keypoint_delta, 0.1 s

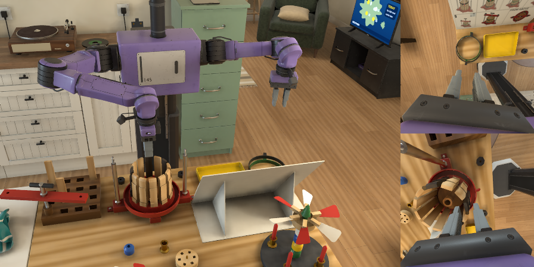R -164 814 1092, -1 100 0, -22 0 97, 30. L 327 686 1252, -1 100 0, -100 -1 4, 28. Base. Camera 1019, 2 56 83, 100 -3 0

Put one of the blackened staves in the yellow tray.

R500504499 L500500500
